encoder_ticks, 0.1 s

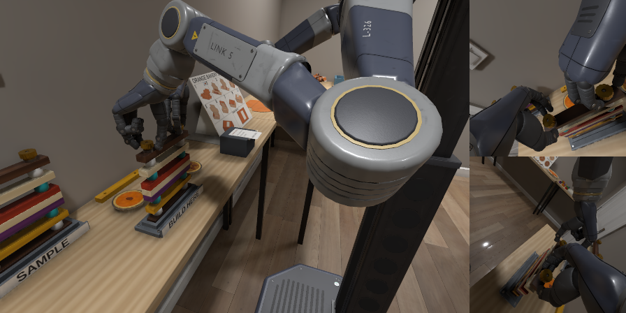R joints -15 62 -49 54 70 -76 -48, 460 193 212, -1 -1 -100, -19 98 -1, 33, tips 15 23 124, 24 71 126, 6 70 126, -10 40 65, -22 39 57. L joints 83 55 -87 114 40 -73 31, 458 314 212, 0 -1 -100, -100 -10 0, 32, tips 15 -23 124, 24 -70 125, 6 -70 125, -10 -40 64, -21 -39 59. Torso joints 740. Base. Camera 131 685 412, 31 -84 -44, -94 -35 2
1877,2752,1491,2666,2844,1179,1502,33,15,23,124,24,71,126,6,70,126,-10,40,65,-22,39,57,2993,2675,1059,3344,2500,1212,2405,32,15,-23,124,24,-70,125,6,-70,125,-10,-40,64,-21,-39,59,740,0,0,2048

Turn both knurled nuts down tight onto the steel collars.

1810,2823,1514,2484,2938,1086,1216,33,15,23,125,24,71,126,6,70,126,-10,41,65,-21,39,58,2909,2633,1076,3361,2330,1056,2653,32,16,-23,124,24,-70,125,6,-70,125,-10,-40,66,-21,-39,58,740,0,0,2048
